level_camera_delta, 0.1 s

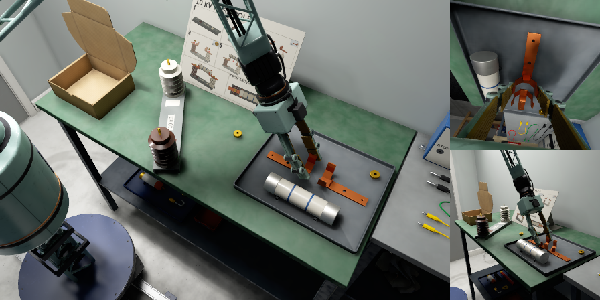R 219 861 600, 45 85 -29, 55 0 84, 68. Base. Camera 918, -2 80 60, 100 3 0

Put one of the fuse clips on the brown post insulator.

R495478502500497502487 B500500500
